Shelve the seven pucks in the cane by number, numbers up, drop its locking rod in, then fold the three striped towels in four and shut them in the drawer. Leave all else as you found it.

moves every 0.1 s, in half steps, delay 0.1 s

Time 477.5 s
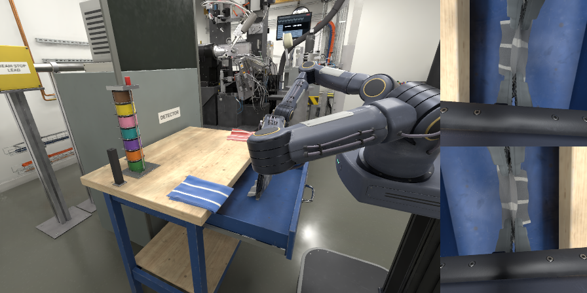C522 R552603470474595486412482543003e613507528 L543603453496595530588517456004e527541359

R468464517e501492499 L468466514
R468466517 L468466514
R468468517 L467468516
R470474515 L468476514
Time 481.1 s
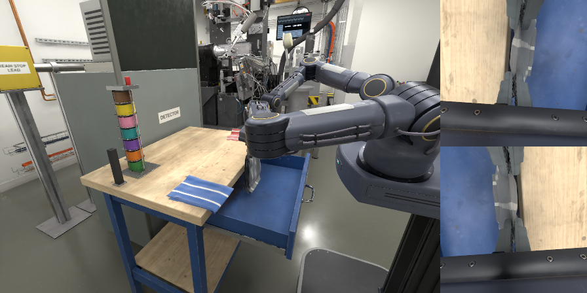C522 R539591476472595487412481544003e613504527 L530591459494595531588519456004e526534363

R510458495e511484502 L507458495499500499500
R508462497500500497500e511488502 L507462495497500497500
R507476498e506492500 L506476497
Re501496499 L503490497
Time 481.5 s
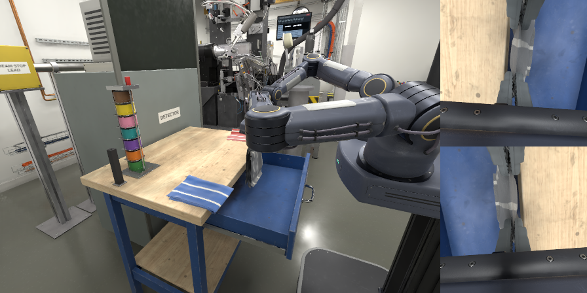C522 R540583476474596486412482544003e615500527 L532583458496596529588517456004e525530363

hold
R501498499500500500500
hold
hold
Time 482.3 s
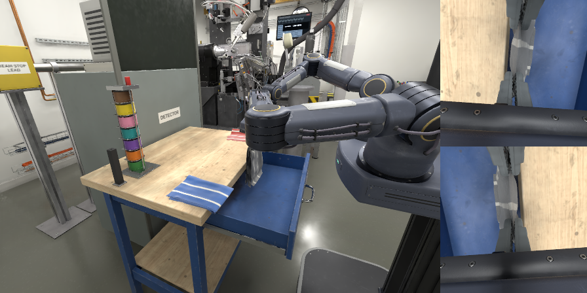C522 R541582476474596486412483543003e616499527 L532582458496596529588517456004e525530363

hold
hold
hold
hold
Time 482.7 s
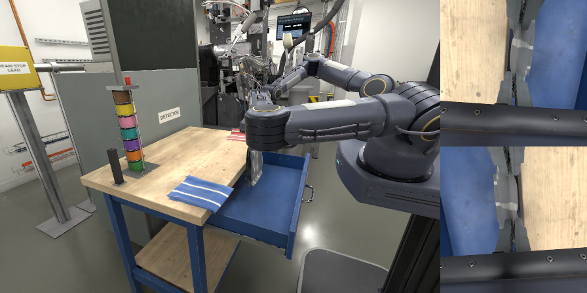C522 R541582476474596486412483543003e616499527 L532582458496596529588517456004e525530363

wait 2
R516498512499486499500 L524498506500486497500
R529498521497472494500 L547498514498470496500
R536498525498468493500 L557498517497466494500
R536500525498466493500 L559500516498466493500
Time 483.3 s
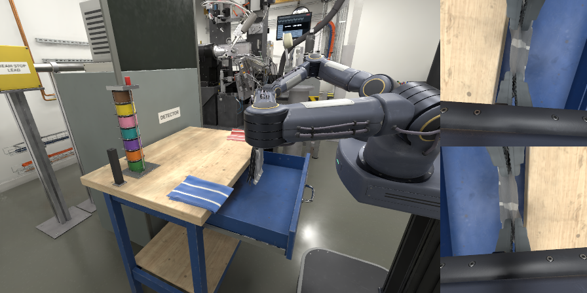C522 R544582479479596481406486531003e619500529 L538582460494596528594515469004e525529366

R534498523498466493500 L557500515498468493500
R535498521500466494500 L556498516498466493500e505504548
R532500521500468494500 L555498517498466493500e506510546
R532500521501466493500e510518509 L555500520500466494500
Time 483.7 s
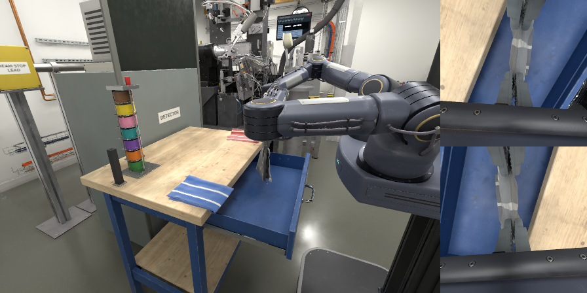C522 R552582484489597476401490507003e624503532 L550582464492597525599510493004e526528375

R526500522501466493500 L550502522501468496500
R524502522501468496500 L549502523503468494500
R521502522503468497500 L545500525503466494500
R521504522503466494500 L544504526503466494500
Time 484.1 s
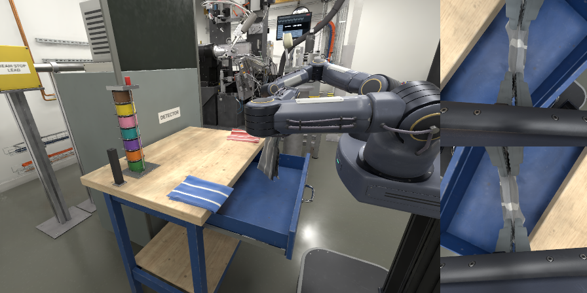C522 R557583489499597475402494482003e627506534 L561583469490597524598506518004e528530386

R519506523503466494500 L541506529501466496500
R517506523504466496500 L538506530503466497500e521508554
R515506522504466498500 L537506531503468497500e522516550
R514504521504466498500 L535504532503468497500
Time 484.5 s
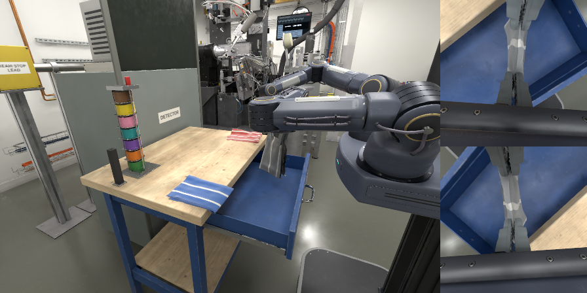C522 R561585494508597478410498457003e627507534 L569585476487597522590502543004e532530398

R514504523504466498500 L535504532504466498500
R514506521504466498500 L533506533504466498500
R515506519504466498500e499510501 L533506533506466497500
R515506519506466497500e499510501 L534506534506466497500
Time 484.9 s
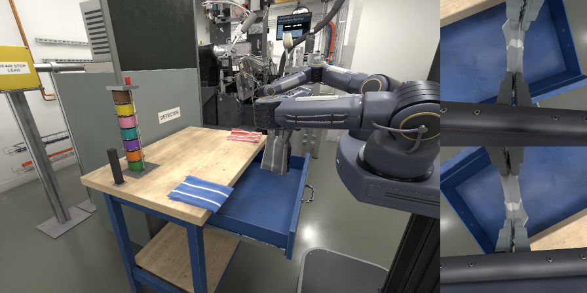C522 R564586499514598484424500435003e627508534 L577586484483596521576500565004e538532409

R515508519506468500500 L533508535506468500500
R515508516506468500500 L531510534506468500500e536514544
R516510515506468500500 L530512533504468498500
R513514512506470500500 L525514529504472498500e533494538
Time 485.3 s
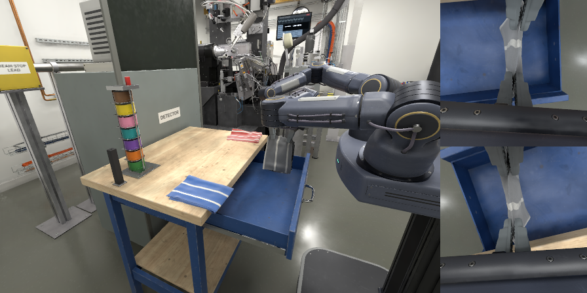C522 R567588504518598491442504419003e627509535 L583588492479596519558496581004e545534419

R510520509506476500500 L519520523506476500500e522488526
R509526505506484500500 L513524515506484500500e516496518
R503530500506492500500 L507528504506492500500e503514500
R500532494506498500500 L501530496507498498500e494524489
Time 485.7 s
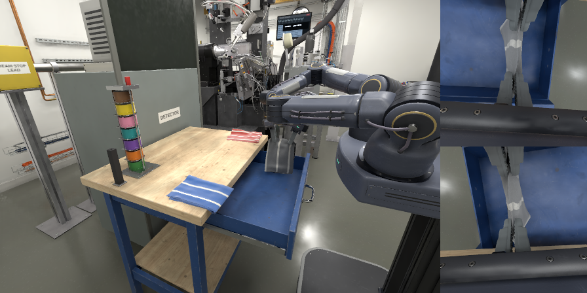C522 R569594506520598499456508411003e626511535 L587594497476595519544493589004e551534426

R494528486507500498500 L495530487507500498500e486520482
R494526480507500498500 L494526480507500498500e481502480
R490516475507500498500 L490518475507500498500e476484478
R487510469507500498500 L487510469507500498500
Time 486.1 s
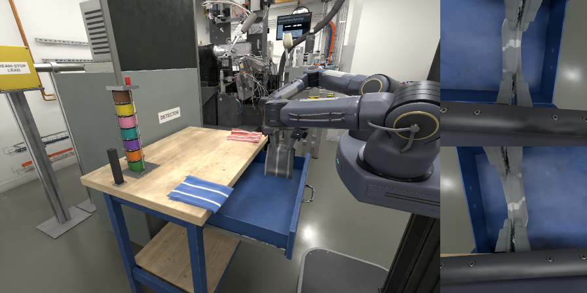C522 R568600503521598503456512411003e622514533 L586600494477594524544488589003e548536423

R486506468507500498500 L486506468507500498500
R486506468506500500500 L484504467506500497500
R486504468506500500500 L486504468506500497500
R484504467507500498500 L486506465506500500500
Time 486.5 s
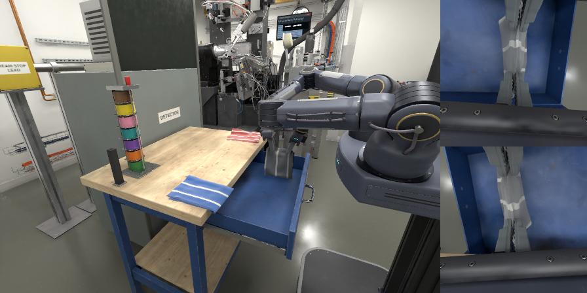C522 R565602497522597507456516412003e615515530 L582601488479594528544483588003e543535416

R486506468507498498500e462514479 L484506467506500500500
R486508468506498500500e467516480 L486508468506500497500e480512463
R484510464506500500500e464514477 L484510464506498497500e478514458
R483512463507500498500e462514473 L484512461506498500500e480516457
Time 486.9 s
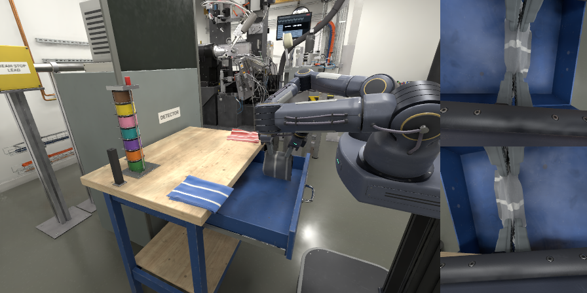C522 R561603490523597512457521412003e608517526 L579604481480593532543479588003e537536408

R483514463 L483514463506500500500
R483516463506500500500 L484518464504500498500
R483518463506500500500 L483518463504500498500
R483516463504500498500 L484516461504500498500
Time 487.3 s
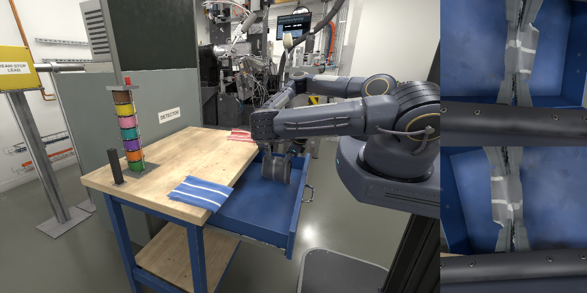C522 R557608481524596516457526413003e597520518 L575608472481591536543475587003e532540396

R484518461504500498500 L484518461504500498500
R486516465 L486516465504500498500
R491510478503498500500e482518484 L491510478
Re496514496
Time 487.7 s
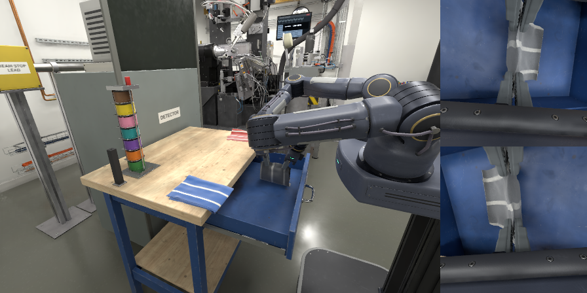C522 R554611475525595518457528414003e592523513 L572611465482591538542472586003e530541389

R501500499501500501500
hold
R500498500
hold
hold
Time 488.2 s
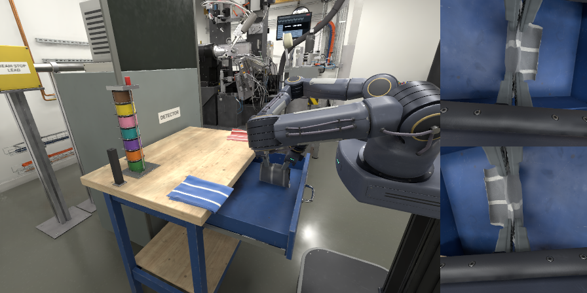C522 R554611474525595519458528414003e591524512 L571611465482591538543472586003e530541388

hold
R494508483 L494508483503500500500
R484518467503500500500 L484518467506500500500
R481522458504500498500 L481522458
R483522460504500498500 L483522460504500498500
